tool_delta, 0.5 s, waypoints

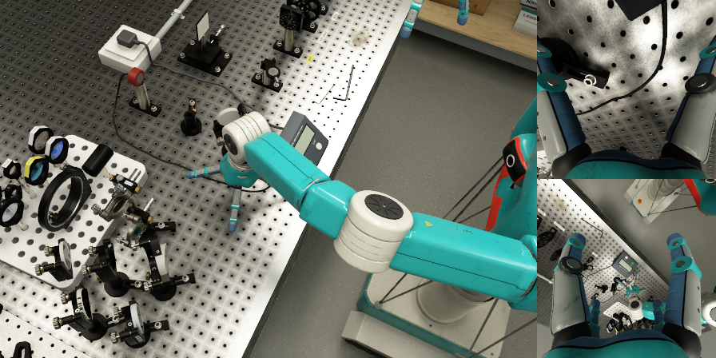R 270 559 647, 0 100 0, -43 0 -90, 126, tips 0 -73 123, 72 0 123, 0 72 123, -72 0 123. L -27 947 510, -9 99 5, 99 10 -9, 126, tips 0 104 100, 104 0 101, 0 -104 100, -104 0 100. Camera 963, 4 87 49, 100 -4 0

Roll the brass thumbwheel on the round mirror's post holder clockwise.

R500499500 L501493494500500499500t500501498i504500495m500499499r499500499
